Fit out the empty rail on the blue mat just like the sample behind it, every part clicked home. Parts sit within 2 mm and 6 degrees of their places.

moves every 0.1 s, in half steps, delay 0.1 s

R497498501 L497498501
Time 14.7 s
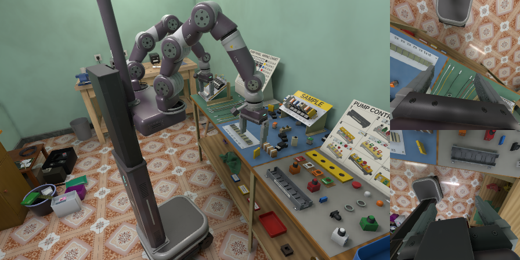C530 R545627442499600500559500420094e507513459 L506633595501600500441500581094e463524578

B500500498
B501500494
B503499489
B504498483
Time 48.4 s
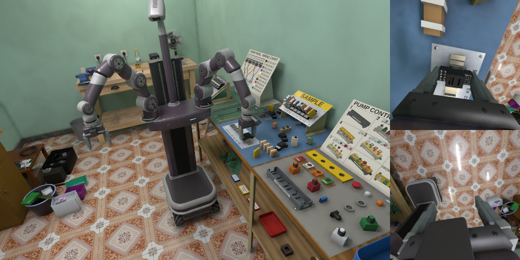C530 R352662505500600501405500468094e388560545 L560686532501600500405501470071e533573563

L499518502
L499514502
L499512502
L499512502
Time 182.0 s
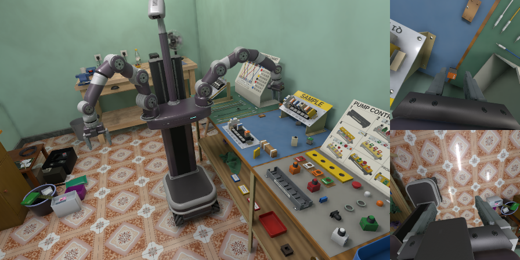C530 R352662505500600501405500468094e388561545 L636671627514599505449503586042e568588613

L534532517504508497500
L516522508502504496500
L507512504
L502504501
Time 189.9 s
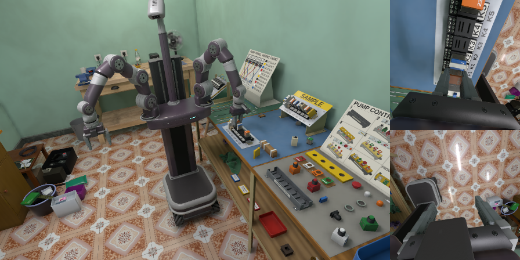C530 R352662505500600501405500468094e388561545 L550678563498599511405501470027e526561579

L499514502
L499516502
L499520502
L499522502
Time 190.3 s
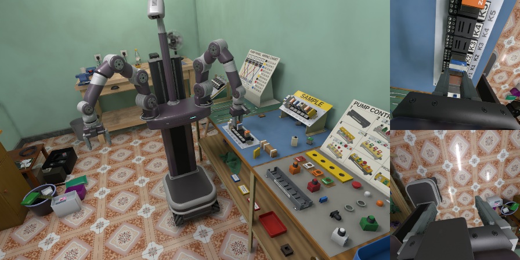C530 R352662505500600501405500468094e388561545 L550679563498599511405502470027e526562579

hold
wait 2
L499510502
L499504502
L500500500
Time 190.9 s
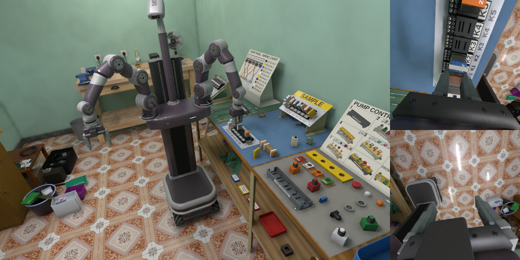C530 R352662505500600501405500468094e388561545 L550680563498599511405502470027e527562578

L500498500
hold
hold
L500498500500498500511
hold
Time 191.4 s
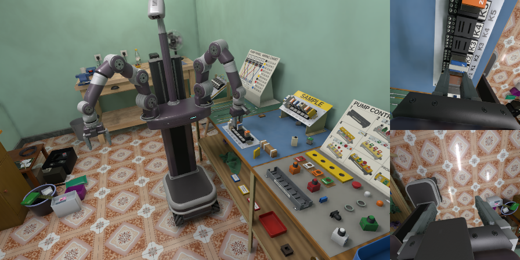C530 R352662505500600501405500468094e388561545 L550680563498599511405501470027e527562578

hold
L499498502
L499488502
L499472502
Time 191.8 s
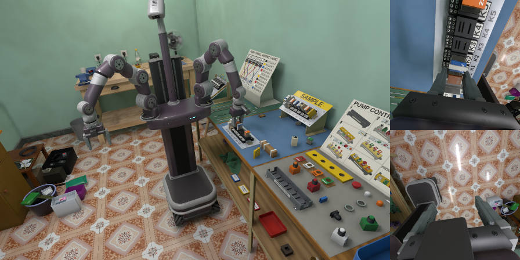C530 R352662505500600501405500468094e388561545 L550680563498599511405501469038e526562578

L503456499
L505444496
L516446479498500499500
L530456455
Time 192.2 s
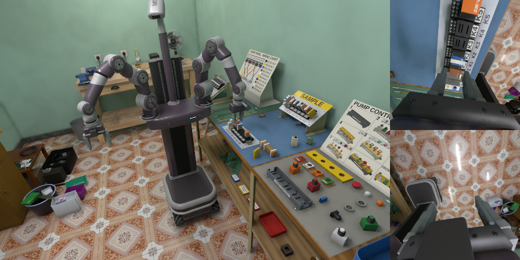C530 R352662505500600501405500468094e388561545 L551671562498599511405501469038e521558583

L548470430496502500509
L559482411494502499500
L565496401492500498500
L567506397492500498500
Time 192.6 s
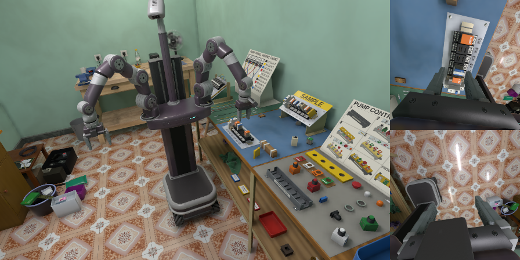C530 R352662505500600501405500468094e388561545 L559664548499600508405501470047e524559578

L566518399492500498500
L564530403491500495500
L555540416491500495500
L541546434493500496500
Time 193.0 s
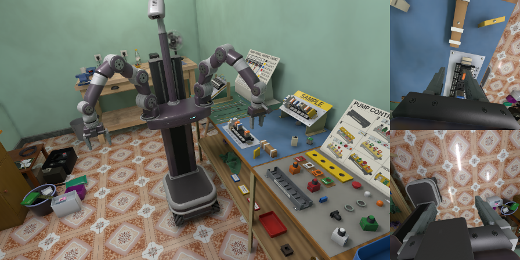C530 R352662505500600501405500468094e388561545 L573667527500600503405501470047e535569565

L528546458495500497500
L516538479
L506526492
L501514498
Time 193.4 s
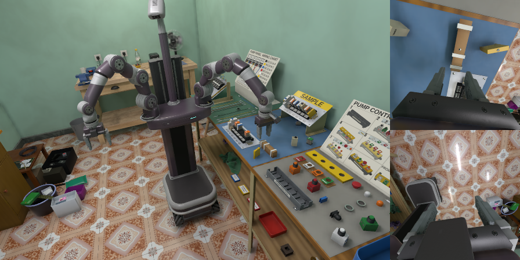C530 R352662505500600501405500468094e388561545 L580676516501600501405501470047e541578557

L499506502
hold
hold
hold
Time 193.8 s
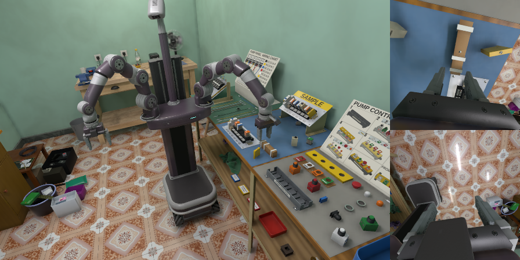C530 R352662505500600501405500468094e388561545 L580678516501600500405501470047e542580556

L499514502497500501500
L497530501497502501500
L497534501497502501500
L500530500
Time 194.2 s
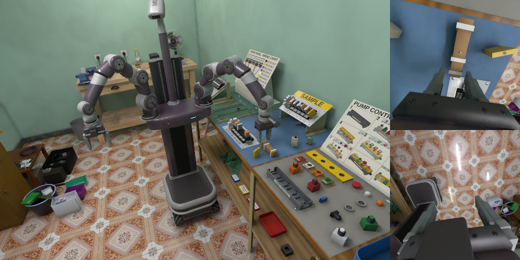C530 R352662505500600501405500468094e388561545 L579682516501600499404501470047e542581556

L499522502
L499516502
L499508502
L499504502
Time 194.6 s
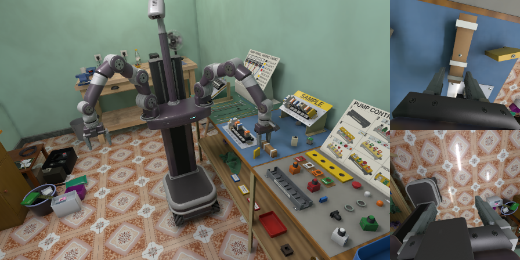C530 R352662505500600501405500468094e388561545 L579687515501600499404500470047e544584554

hold
hold
L501498503500500500460
L501498503500500500460
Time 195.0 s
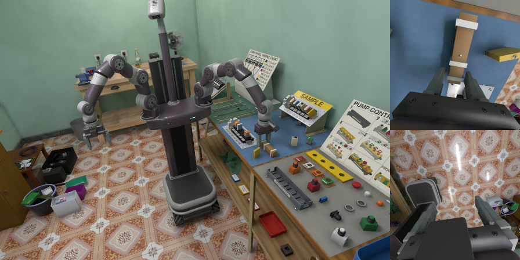C530 R352662505500600501405500468094e388561545 L579688515501600498404500470044e544584554

L500500500500500500468
L500500500
hold
hold
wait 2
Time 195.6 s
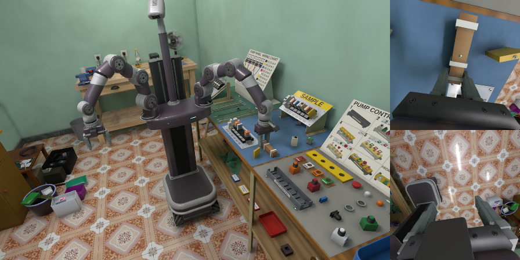C530 R352662505500600501405500468094e388561545 L580688515501600499404500470032e544585554

L501482503
L501460503
L499436502
L497422505
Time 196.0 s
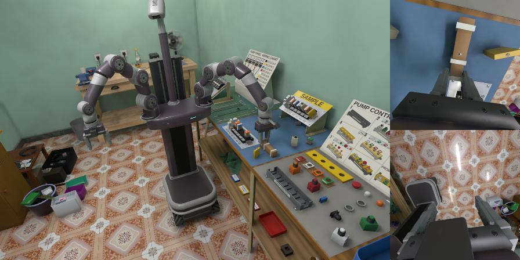C530 R352662505500600501405500468094e388561545 L580680515501600498404501470032e542580556

L489420517
L480426535
L464436560
L450446582
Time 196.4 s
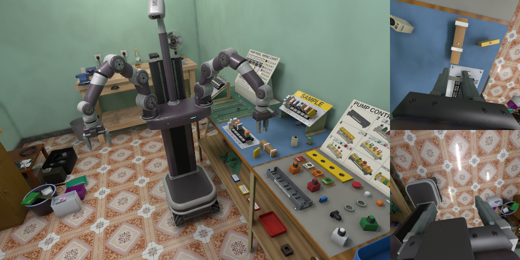C530 R352662505500600501405500468094e388561545 L576666521501600498404501470032e537572562

L440460598
L436472602501498503500
L435484604
L435496604
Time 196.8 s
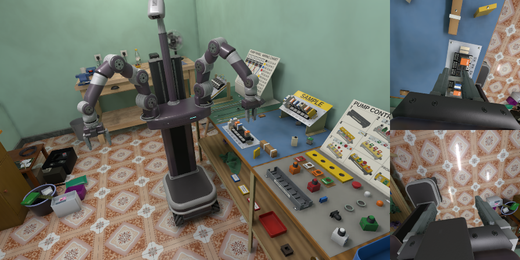C530 R352662505500600501405500468094e388561545 L564659541501600497405500470032e526559577

L441508596
Re500502500 L449518586e466482539
L462528564e487492520
L478534538e503502504
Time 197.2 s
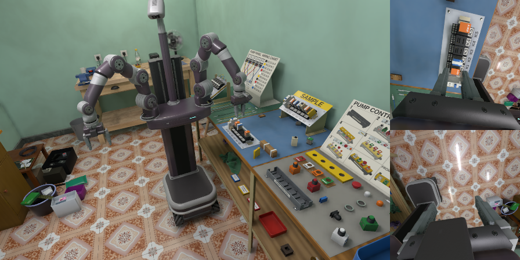C530 R352662505500600501405500468094e388561545 L552661560501600497405500470032e515554589

L489530517e512508495
L496522507e513506493
L499514502
L499508502
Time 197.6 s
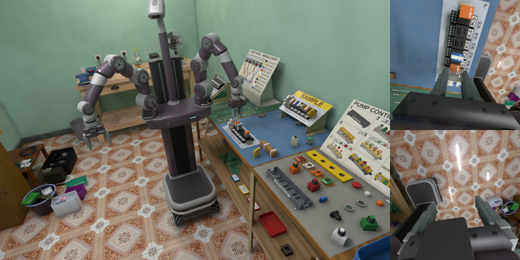C530 R352662505500600501405500468094e388561546 L550667563500600498405500470032e517554589

L499504502
hold
L502500501
hold
hold
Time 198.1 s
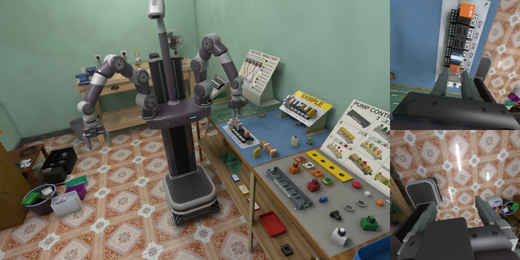C530 R352662505500600501405500468094e388561546 L550668563501600498405500470032e517555588

hold
L502502501
L502506501
L502510501
L502514501
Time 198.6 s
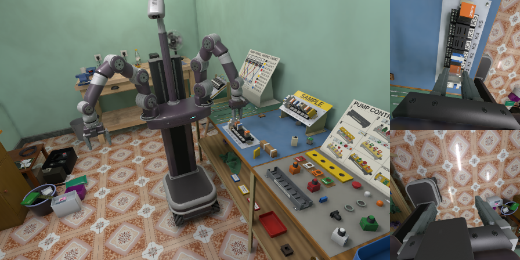C530 R352662505500600501405500468094e388561546 L550670563501600498405500470032e519555588

L500516500
L500518500
L500520500
L499522502
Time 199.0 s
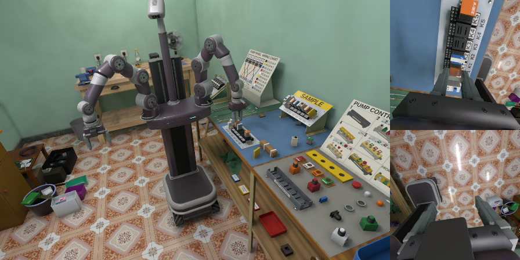C530 R352662505500600501405500468094e388561546 L550673563501600498405500470032e521557586

L501522503
L502520501
L500520500
L499522502
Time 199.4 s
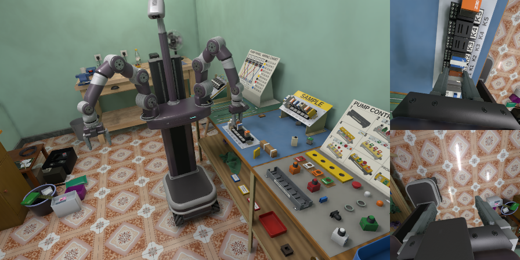C530 R352662505500600501405500468094e388561546 L550678563501600498405500470032e524559584

L499522502
L502522501
hold
L500522500
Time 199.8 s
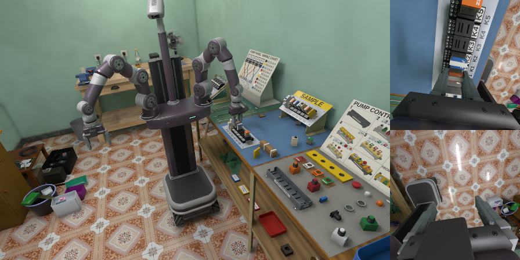C530 R351662505500600501405501468094e388561545 L550680563501600498405501470032e526560582

hold
hold
L500514500
L500506500
L500502500
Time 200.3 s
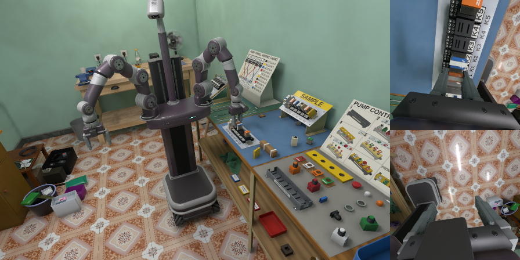C530 R351662505500600501405500468094e388561546 L550679563501600498405501470032e526560582

L500498500
hold
hold
L500498500499500502511
hold
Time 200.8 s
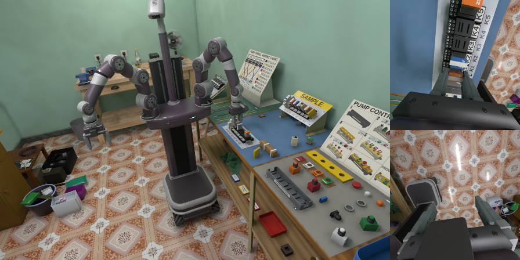C530 R352662505500600501405500468094e388561546 L550679563501600498405500470032e525560583

hold
hold
L499496502
L501482503
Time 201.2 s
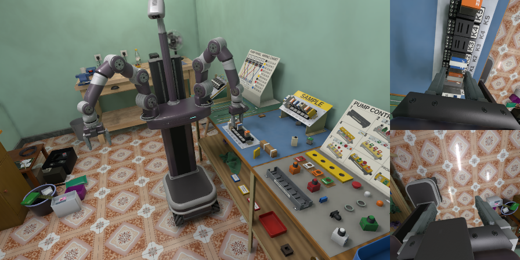C530 R352662505500600501405500468094e388561546 L550679563500600498405500470043e525560583

L502464501
L502444496
L508434488
L521436468
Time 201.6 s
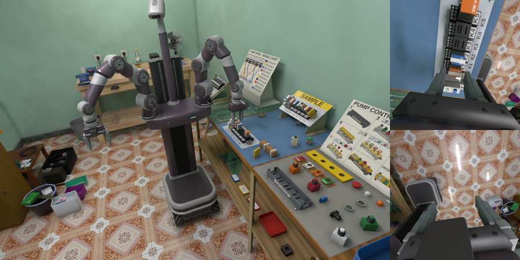C530 R352662505500600501405500468094e388561546 L550672563500600498405500470043e520556586

L534446443500500500504
L549462419
L559474404
L562490397500500500500
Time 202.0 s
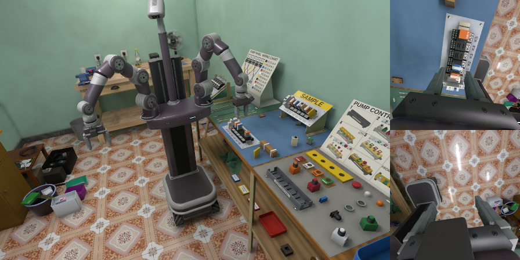C530 R352662505500600501405500468094e388561546 L557660552501600498405500470047e519555585

L561502394
L561514396
L559526400
L557540403
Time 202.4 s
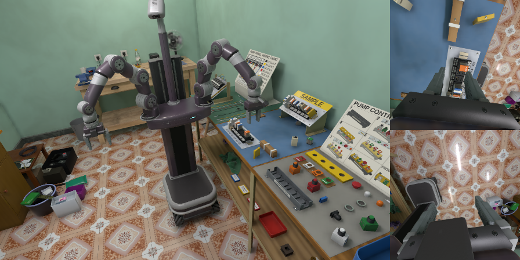C530 R352662505500600501405500468094e388561546 L570660530500600499405500470047e530562570

L552552412499502497500
L539560433
L526560455
L515548476
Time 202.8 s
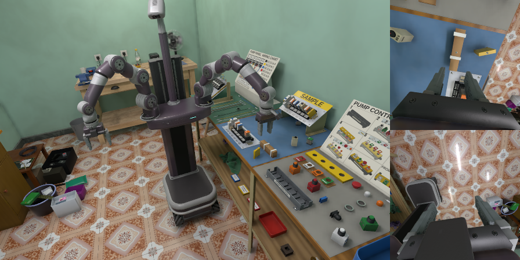C530 R352662504500600501405500468094e388561546 L580670511500600500405500470047e541577556

L506534492
L501520498
L500510500
hold
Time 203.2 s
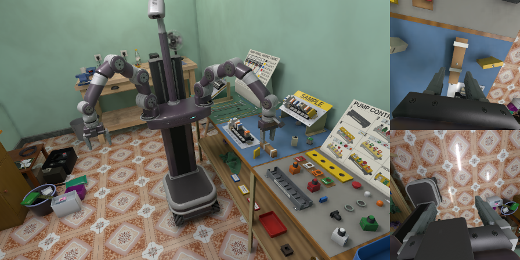C530 R352662505500600501405500468094e388561546 L582678508501600499405501470047e543583552

hold
hold
L499514502
L499528502499502502500
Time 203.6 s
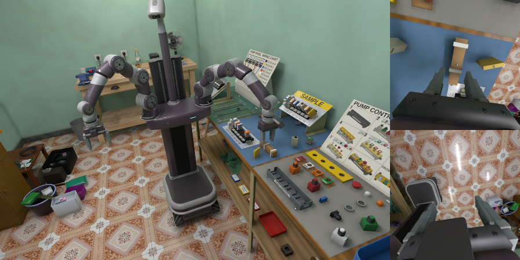C530 R352662505500600501405500468094e388561546 L582678508501600499405501470047e543584552

L499534502
L500528500
L499522502
L499514502
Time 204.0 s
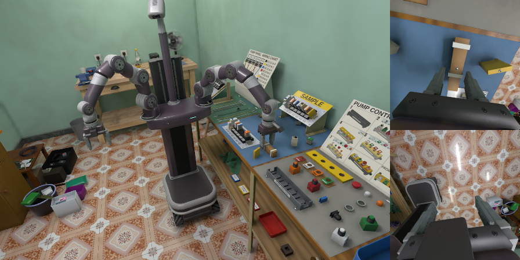C530 R352662505500600501405500468094e388561546 L582685508500600499404500471047e545587551

L499508502
L499504502
hold
hold
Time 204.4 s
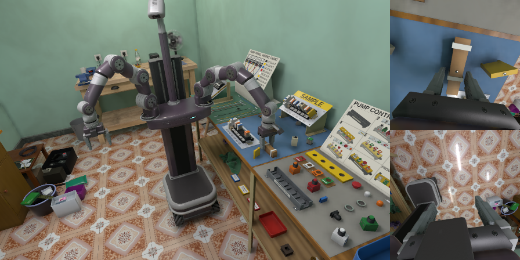C530 R352662505500600501405500468094e388561546 L582687508500600498404500471047e545589550

L501498503500500500460
L501498503500500500460
L500500500500500500460
hold
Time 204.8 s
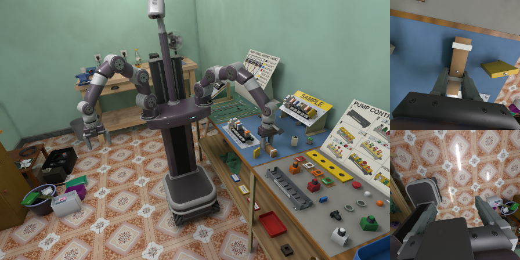C530 R352662505500600501405500468094e388561546 L582687508500600499404500471032e545589550

hold
hold
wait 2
L501480503
L501460503
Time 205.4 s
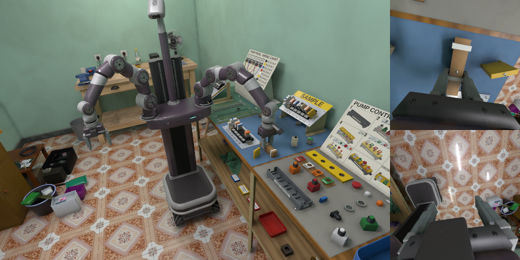C530 R352662505500600501405500468094e388561546 L582687508500600499404500471032e545589550

L499436502
L495420504
L487418516
L472428533
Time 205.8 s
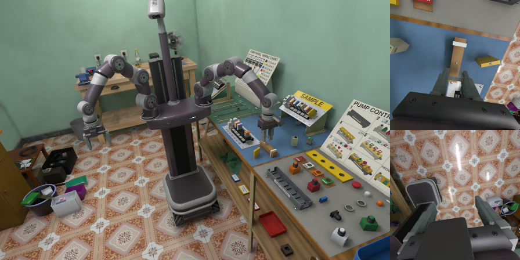C530 R352662505500600501405500468094e388561546 L581673508501600498404500471032e543582553

L451442556
L434452576502498501500
L428470582
L433490578501498503500
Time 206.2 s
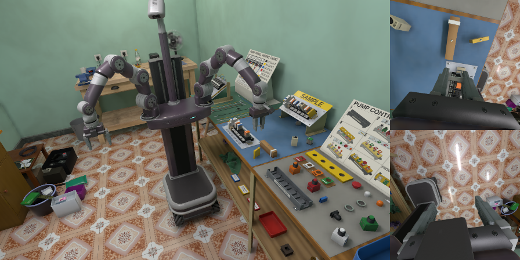C530 R352662505500600501405500468094e388561546 L570662521501600498404501470032e534568563

L448510561
L464522542
L482524522
L494520508
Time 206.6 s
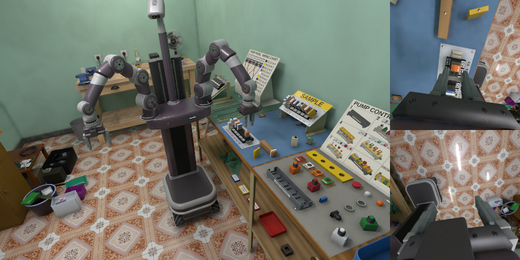C530 R352662505500600501405500468094e388561546 L560665532500600498405500470032e527561571

L499514502
L499508502
L501504503
L501502503
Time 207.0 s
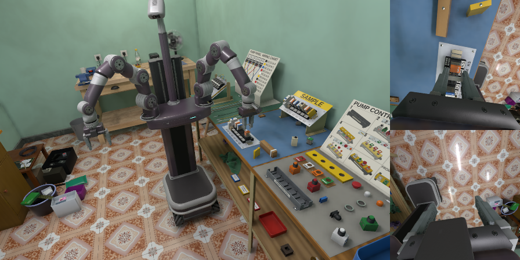C530 R352662505500600501405500468094e388561546 L560668532500600498405499470032e527562570

hold
hold
L499502502
L497506501
L497508501
